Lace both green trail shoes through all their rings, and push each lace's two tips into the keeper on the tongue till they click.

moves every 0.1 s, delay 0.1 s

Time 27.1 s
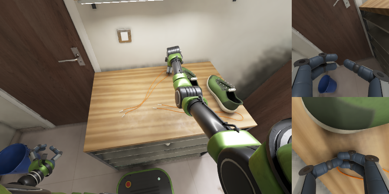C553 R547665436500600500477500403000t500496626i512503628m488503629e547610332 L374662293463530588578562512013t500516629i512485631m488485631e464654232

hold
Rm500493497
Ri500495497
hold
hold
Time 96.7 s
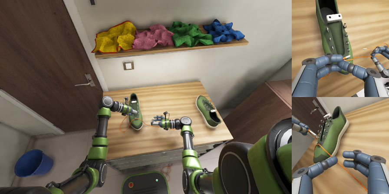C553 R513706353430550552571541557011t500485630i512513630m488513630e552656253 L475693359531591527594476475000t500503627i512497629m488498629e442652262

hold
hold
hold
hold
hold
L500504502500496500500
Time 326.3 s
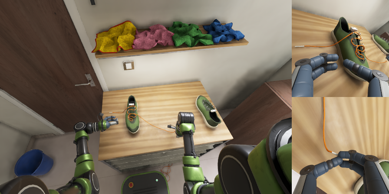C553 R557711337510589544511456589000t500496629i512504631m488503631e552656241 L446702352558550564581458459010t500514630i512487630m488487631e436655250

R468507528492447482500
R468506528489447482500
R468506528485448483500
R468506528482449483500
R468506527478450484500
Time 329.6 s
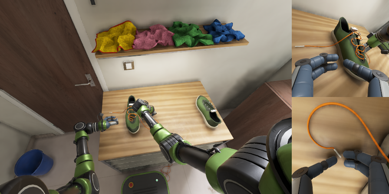C553 R505724365501600500406501465013t500485630i512515631m488515631e531646286 L446702351558550564581458459010t500514630i512487630m488487631e436655249

R501496499
R501490499
R501485499501504499500
R502485498502512499500
R504487498503523499500
R506490497504533499500
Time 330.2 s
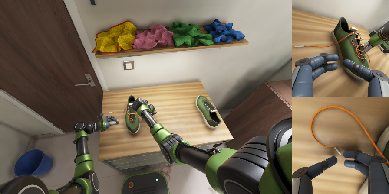C553 R505721365501600501405501469013t500485630i512515631m488515631e531647286 L446702351558550564581458459010t500514630i512487630m488487631e436655249

R507492496506543501500
R509493495509549503500
R510494494513553508500
R511495493516553514500
R511496493517553519500
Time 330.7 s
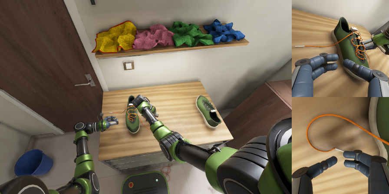C553 R508717364501599511403498526013t500485630i512515631m488515631e532646287 L446702351558550564581458459010t500514630i512487630m488487631e436655249

R511496493514553522500
R511496494510554523500
R511496495505555523500
R510496496499556521500
R510495496494556520500
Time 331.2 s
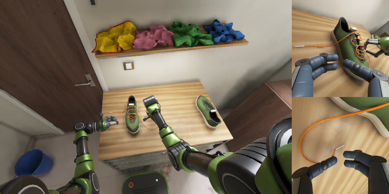C553 R511716362490594533451467581013t500485630i512515631m488515631e541651278 L446702352558550564581458459010t500514630i512487630m488487631e436655249

R510495496489555517500
R510495496484555515500
R509495497479554512500
R509495497475553509500
R508495498474553506500
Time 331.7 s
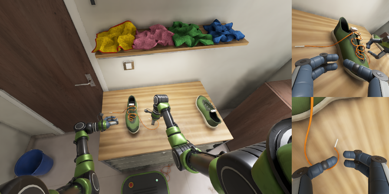C553 R515715361492596526530478593013t500485630i512515631m488515631e545651279 L446702352558550564581458459010t500514630i512487630m488487631e436655249

R509495497477555503500
R508495496483554500500
R508495495490551498500
R506496495495544497500
R505497495498535498500
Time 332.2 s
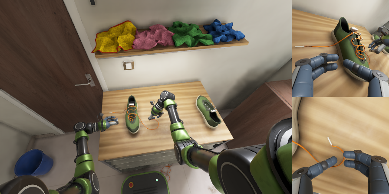C553 R519713359498600501587501549013t500485630i512515631m488515631e548651281 L446702351558550564581458459010t500514630i512487630m488487631e436655249

R503497497500524498500
R502498498500514499500
R501499499
hold
hold
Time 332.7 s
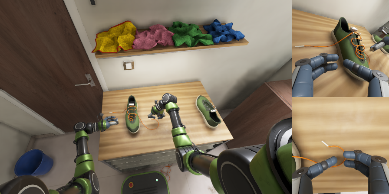C553 R520712359500600500599500517013t500485630i512515631m488515631e549652276 L446702352558550564581458459010t500514630i512487630m488487631e436655249

hold
R496506500501493500500
R491513500501486500500t500503498i500498499m500498499
R486520501500479500500t500502500i500497500m500497500
R484523501500477500500t500504498i500497499m500497499
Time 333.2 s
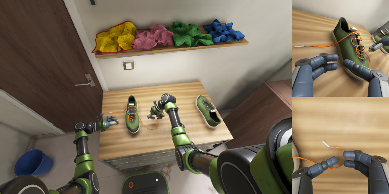C553 R518715359500600500597500525011t500486629i512514630m488514630e548652277 L446701352558550564581458459010t500514630i512487630m488487631e436655249

R487522502500481500500t500507497i500495498m500495498
R491520500500487500500t500500501i500499500m500500501
R495517500500493500500i500501501m500501501
R498514499
R500509499
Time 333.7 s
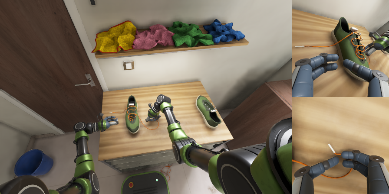C553 R514723359501600500589499545006t500488629i512511630m488512630e546650284 L446702351558550564581458459010t500514630i512487630m488487631e436655249

hold
hold
hold
Rt500504500i500496500m500496500
Ri500495500m500495500
Rt500504501i500495500m500495500
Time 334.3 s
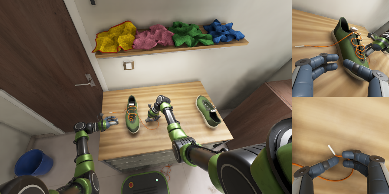C553 R514725360500600500589500546006t500488629i512511631m488511631e546649285 L446702352558550564581458459010t500514630i512487630m488487631e436655249

Rt500504501i500495500m500495500
Rt500504501i500495500m500495500
Rt500504501i500495500m500495500
Rt500504501i500495500m500495500
Rt500502499i500498499m500498499
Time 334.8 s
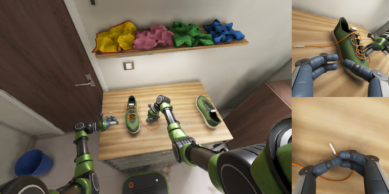C553 R514725360500600500589500546000t500495629i512504631m488504631e546649285 L446702352558550564581458459010t500514630i512487630m488487631e436655249

Rt500507495i500494496m500494496
Rt500511491i500490493m500490493
Rt500512491i500490493
Rt500511492i500490494
Rt500511493
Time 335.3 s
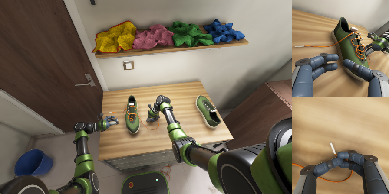C553 R514725360500600500589500545000t500497628i512502630m488502630e546649285 L446702352558550564581458459010t500514630i512487630m488487631e436655249

Rt500510493
hold
hold
hold
hold
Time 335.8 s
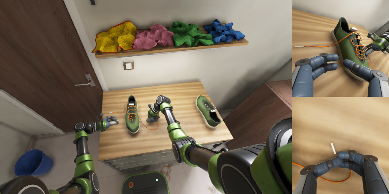C553 R514725360500600500589499545000t500497628i512502630m488501630e546649285 L446702352558550564581458459010t500514630i512487630m488487631e436655249

hold
hold
R500495499
R500490499
R500481500501500502500
R500471500502500504500
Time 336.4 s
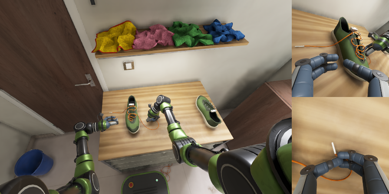C553 R514723359500600500589500545000t500497628i512502630m488501630e546649284 L446702351558550564581458459010t500514630i512487630m488487631e436655249

R499456501503500507500
R498443501503501509500
R497433501504501512500
R493428502505501514500
R481433503507501519500
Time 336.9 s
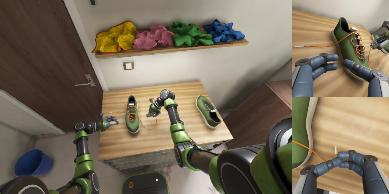C553 R513703361489599505589508545000t500497628i512502630m488501630e547651280 L446702351558550564581458459010t500514630i512487630m488487631e436655249

R466443505509501524500
R450462506510501528500
R440480507510501529500
R441495506507501523500
R447504506505501516500
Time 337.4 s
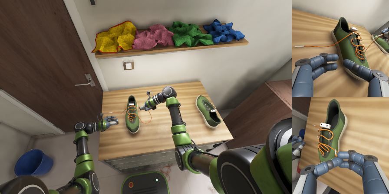C553 R495686364457589517583531546000t500497628i512502630m488501630e548652278 L446702352558550564581458459010t500514630i512487630m488487631e436655249

R456508505
R465509504
R478506502
hold
hold
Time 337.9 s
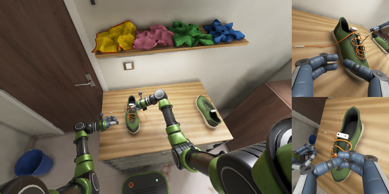C553 R480688366449583520580538546000t500497628i512502630m488501630e545651279 L446702352558550564581458459010t500514630i512487630m488487631e436655249

hold
hold
hold
R500500499
hold
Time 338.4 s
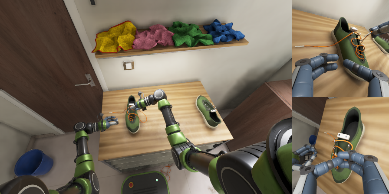C553 R479688366448583520580538546000t500497628i512502630m488501630e545651279 L446702352558550564581458459010t500514630i512487630m488487631e436655249

R502498499
R510494499499501499500
R522491499497502496500
R539495497492506487500
R554502494486511477500
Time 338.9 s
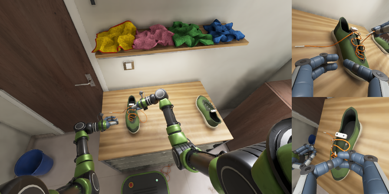C553 R483687366451585519581537545000t500497628i512502630m488501630e545651279 L446702352558550564581458459010t500514630i512487630m488487631e436655249

R564510491483515469500
R568517491482517466500
R559528492485515470500
R545540494489512476500
R528550495493507485500
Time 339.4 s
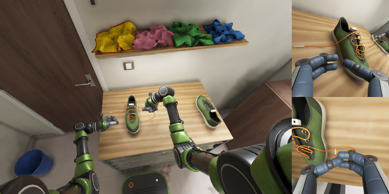C553 R508694363490599504597509522000t500497628i512502630m488501630e547651279 L446702352558550564581458459010t500514630i512487630m488487631e436655249

R514555497
R507555498
R505551498
R508541497501500499500
R511531496
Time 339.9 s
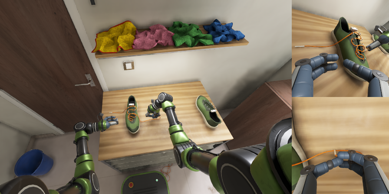C553 R514715362500600500598500517000t500497628i512502630m488501630e547651280 L446702352558550564581458459010t500514630i512487630m488487631e436655249

R511523496
R510518496
hold
R504505498
hold
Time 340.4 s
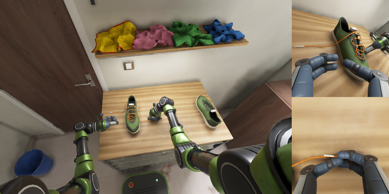C553 R517724361500600500598500517000t500497628i512502630m488501630e548651279 L446702352558550564581458459010t500514630i512487630m488487631e436655249

hold
hold
hold
hold
hold
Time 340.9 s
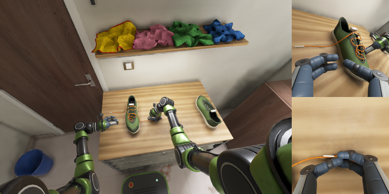C553 R518724361500600500598500517000t500497628i512502630m488501630e548651279 L446702352558550564581458459010t500514630i512487630m488487631e436655249

hold
Rt500505496i500496497m500497497
Rt500495499i500505499m500506499
Rt500488501i500511500m500512500
Rt500488502i500511501m500511501
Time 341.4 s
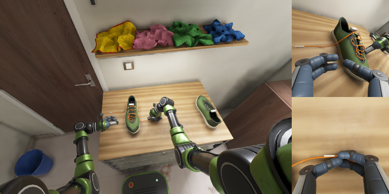C553 R518724361500600500598500517000t500495627i512505629m488504629e548651279 L446702352558550564581458459010t500514630i512487630m488487631e436655249

hold
Rm500504501
Rt500497501
hold
hold
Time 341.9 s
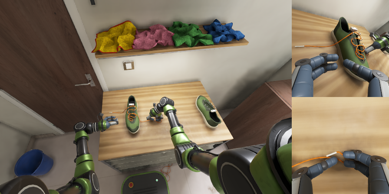C553 R518724361500600501598500517012t500485629i512514631m488514631e548651279 L446702352558550564581458459010t500514630i512487630m488487631e436655249

R500499499
R500494499
R501488499t500499501
R505479497
R510473496t500501500
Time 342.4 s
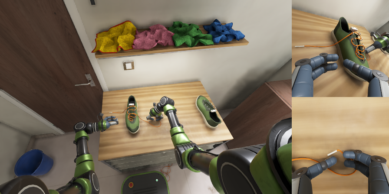C553 R518722360500600500598500517014t500483630i512514631m488515631e548651279 L446702352558550564581458459010t500514630i512487630m488487631e436655249

R514472495
R515474495
R512482496
hold
hold
